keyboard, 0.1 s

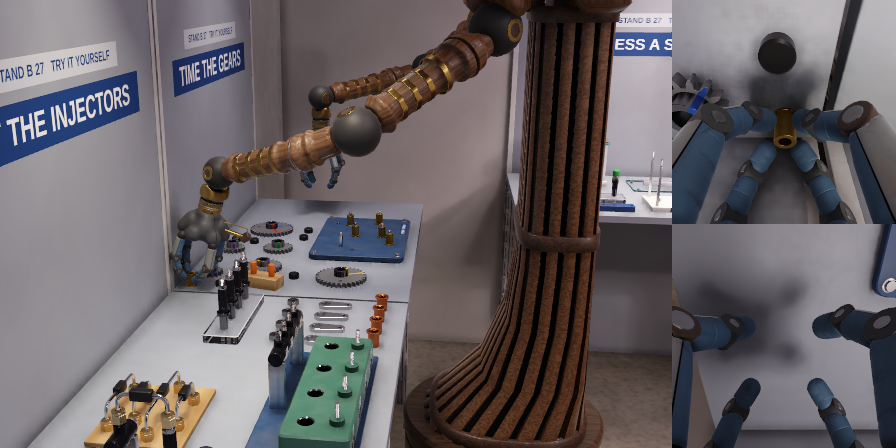R -52 632 2616, 0 100 0, -80 0 -60, 79, tips 0 -49 179, 50 0 179, 0 50 179, -50 0 179. L -375 710 1928, -30 95 5, 56 22 -80, 29, tips 0 24 179, 24 0 179, 0 -25 179, -23 0 179. Base. Camera 742, 0 29 96, 100 0 0

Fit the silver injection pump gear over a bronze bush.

L> f1 x9 thumb 0 -3 -3 index -6 0 -5 middle 0 6 -5 ring 6 0 -5
